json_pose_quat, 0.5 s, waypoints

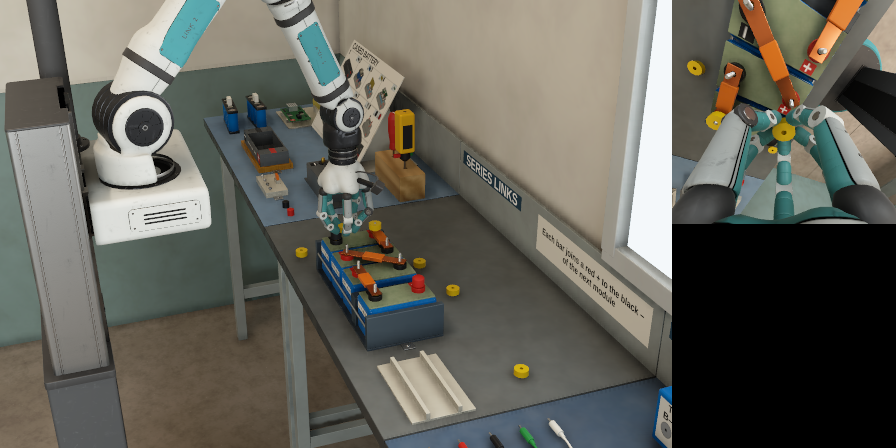R 471 93 1002, -1 0 -100, -89 46 0, 22, tips 0 -19 146, 17 -6 146, 10 16 146, -11 15 146, -17 -6 146. Base. Camera -42 -1555 1858, 26 86 -44, 95 -30 -3
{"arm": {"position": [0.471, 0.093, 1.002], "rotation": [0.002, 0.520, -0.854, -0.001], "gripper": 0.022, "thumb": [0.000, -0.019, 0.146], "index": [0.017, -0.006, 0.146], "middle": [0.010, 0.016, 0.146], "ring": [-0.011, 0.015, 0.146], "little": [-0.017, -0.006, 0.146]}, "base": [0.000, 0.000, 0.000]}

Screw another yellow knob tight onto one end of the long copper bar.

{"arm": {"position": [0.469, 0.073, 0.992], "rotation": [0.001, 0.656, -0.755, 0.003], "gripper": 0.007, "thumb": [0.000, -0.006, 0.140], "index": [-0.001, 0.000, 0.136], "middle": [0.002, 0.001, 0.137], "ring": [-0.001, 0.000, 0.136], "little": [-0.001, 0.000, 0.137]}}
